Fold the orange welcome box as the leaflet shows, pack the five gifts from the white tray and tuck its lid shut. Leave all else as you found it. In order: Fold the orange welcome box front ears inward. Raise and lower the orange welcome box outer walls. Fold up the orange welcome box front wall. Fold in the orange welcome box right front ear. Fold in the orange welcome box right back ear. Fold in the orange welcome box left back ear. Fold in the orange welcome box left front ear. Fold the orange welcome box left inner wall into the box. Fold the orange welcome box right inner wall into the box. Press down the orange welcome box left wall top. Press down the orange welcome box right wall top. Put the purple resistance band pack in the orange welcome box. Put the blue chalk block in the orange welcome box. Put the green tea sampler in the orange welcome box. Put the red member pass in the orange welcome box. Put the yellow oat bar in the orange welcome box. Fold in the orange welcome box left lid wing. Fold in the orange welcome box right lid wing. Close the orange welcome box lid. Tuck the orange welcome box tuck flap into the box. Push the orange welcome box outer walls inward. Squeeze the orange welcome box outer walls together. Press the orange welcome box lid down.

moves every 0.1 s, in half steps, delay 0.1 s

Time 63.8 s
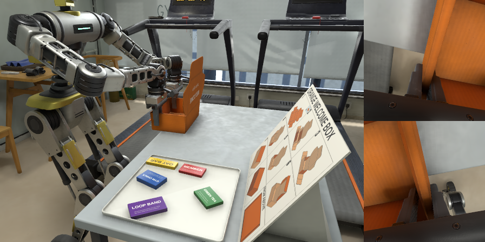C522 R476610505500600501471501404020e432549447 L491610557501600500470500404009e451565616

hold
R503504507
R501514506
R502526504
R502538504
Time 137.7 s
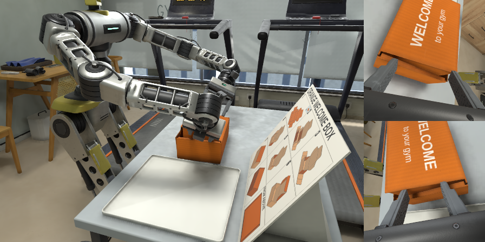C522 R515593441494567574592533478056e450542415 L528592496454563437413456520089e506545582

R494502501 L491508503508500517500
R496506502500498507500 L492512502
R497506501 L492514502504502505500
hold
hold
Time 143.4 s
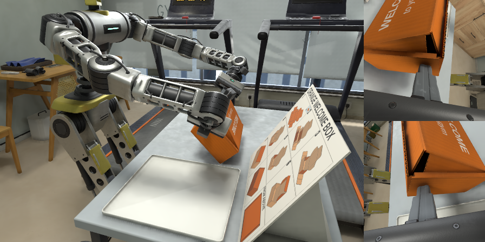C522 R519587438497562579589537475000e455538418 L535587496451558435415452521000e507542577

hold
R507496524
hold
hold
R500502524504498491500 L481498478493502495500
R491506528501498481500 L472502481490502486500
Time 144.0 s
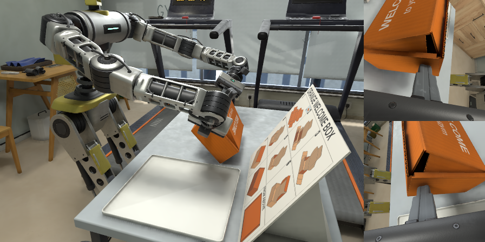C522 R519587438498562578590535475000e453539417 L535587496452559435414453522000e507542578

R480510532499498473500 L462508484488500475500
R475514534497498466500 L456514487487502469500
R472516534496498463500 L455518488487502467500
R473518535496498463500 L456520487485502465500
R473522535496498463500e432510475 L457522488484502467500e483510546
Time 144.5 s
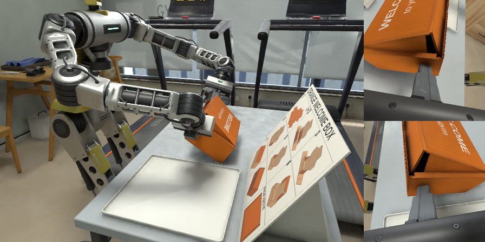C522 R511592440517566573596506473000e431544404 L527592498470565430405482524000e502546595

R475524534494496462500 L459522486484502467500e483506539
R476528535494496462500 L459524486487502467500e481514531
R479528534496496463500 L461526486487504467500e479516527
R482528534497496466500 L467528485485504468500
R486526531497496469500 L470526484487502469500
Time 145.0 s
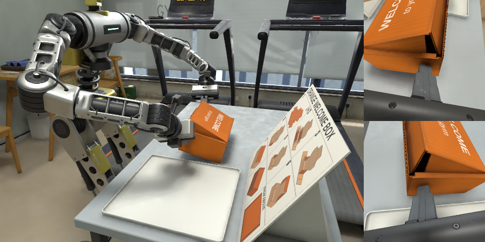C522 R504600442538563567593472475000e415545400 L520600500491565424404516525000e497548606

R491522530498496474500 L474522482490502476500
R494518530500498478500 L476516481491504482500
R497514529501498484500 L480512479490504486500
R497510525501496488500 L484506481491502492500
R498502511 L491502496
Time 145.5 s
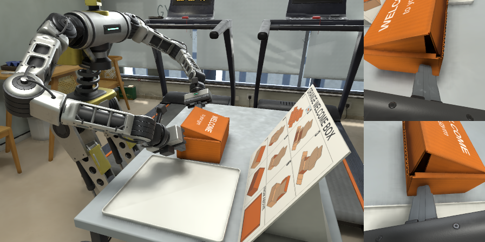C522 R502605442549559564586455477000e408548400 L518605501503561421409534523000e493550609

R496496495 L495498514497504501500
R497476483492502509500 L500482532
R496454481480506518500 L500460546
R497440486474508521500 L494440552
R497440491473510522500 L489430551
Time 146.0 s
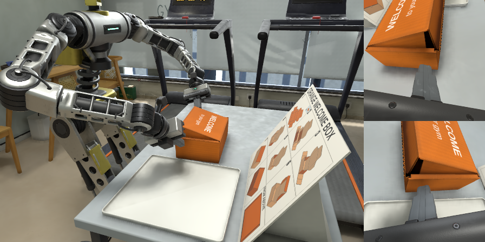C522 R501597439544570556589460479000e408540397 L516597510502560420409535524000e490544618

R498444496471510524500 L488428550
R501450506470510523500 L487434547
R510456521471512521500 L492458529
R514466536473512522500
R519474550471510524500e593492520 L500500500
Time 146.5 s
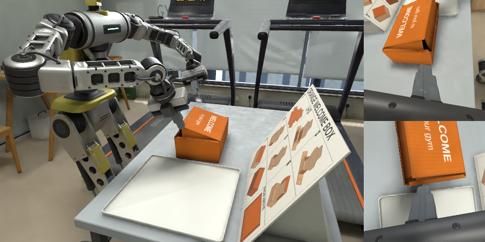C522 R502584443532590530594474479000e419534397 L514584519502561420409535524000e484536627

R523478559470510523500
R524486567471510521500
R527496574474510521500
R532510580476508517500
R533520576480508515500
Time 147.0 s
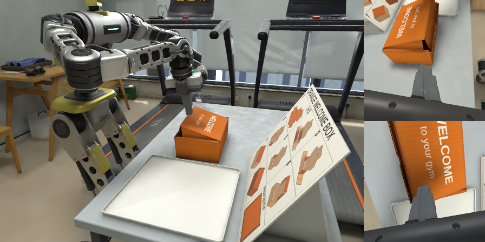C522 R509582462514599502596487476000e449533411 L514584519502561420409535525000e484536627

R520516548489504509500
hold
hold
hold
R495516504
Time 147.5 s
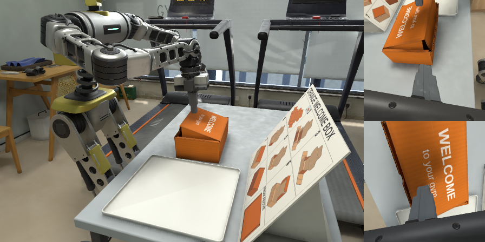C522 R512584468510599497596490475000e456534418 L514584519502560420409535525000e484536627

R492532504500502500500
R491536503
R493530503
R493528503
R494528501
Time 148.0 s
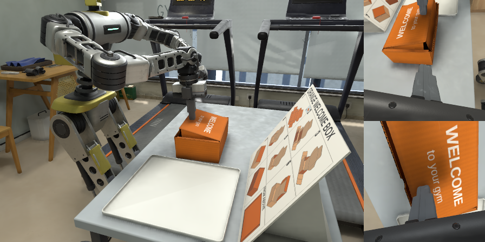C522 R510592469510599497596489474000e455538418 L514584519502560420409535525000e484536627

R497524501
R497522501
R497520501
R497518501
R498512499
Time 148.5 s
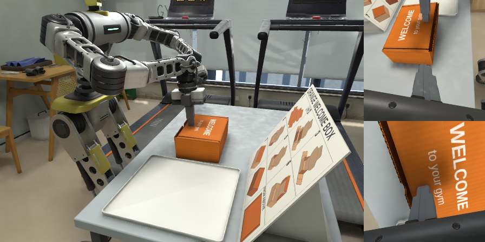C522 R509597469510599497596489474000e454540418 L514584519501560420409535525000e484536627

R500506500
hold
hold
R500474500
R500452500e505472493
R500460500
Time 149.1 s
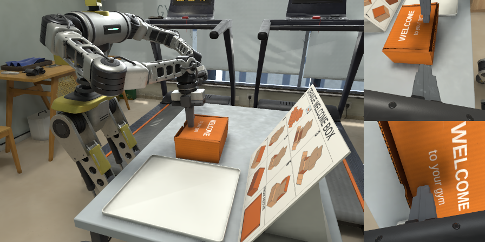C522 R509594469510599497596490474000e455538418 L514584519501560420409535525000e484536627

R500486500 L500500500
hold
hold
hold
hold
R484468484500500500540 L498480518500500500540
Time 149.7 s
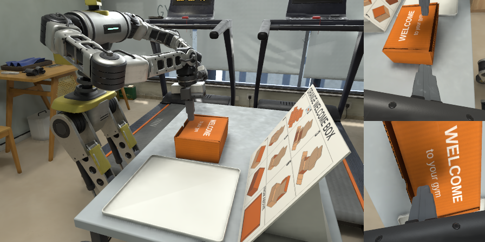C522 R509591469510599497596490474000e455537418 L514584519501560420409535525000e484536627

R464436468500500500540 L497462537500500500540
R451432454500500500540 L494454544500500500540
R445446446500500500540 L495458540500500500540
R443454442500500500540 L496474524500500500540
R441454440500500500531 L497490508500500500530
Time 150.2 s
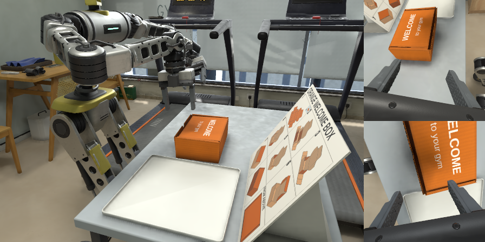C522 R496575457511599497596489474090e442530405 L513574529502561420409535524098e478528634

R441452440
R446456444501500503500
R468474466
R491492489
R500500500
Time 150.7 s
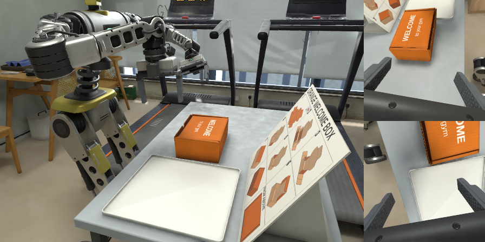C522 R486567446510599497596489474110e429525398 L513573529502560420409535524110e478528635

hold
hold
hold
hold
hold
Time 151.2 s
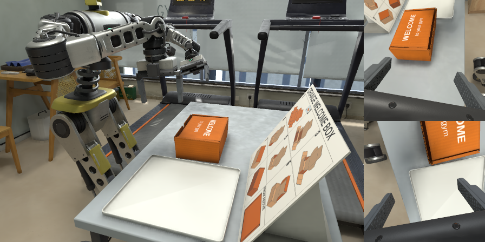C522 R486567446510599497596490474110e429525398 L513574529502560420409535524110e478528635

hold
hold
hold
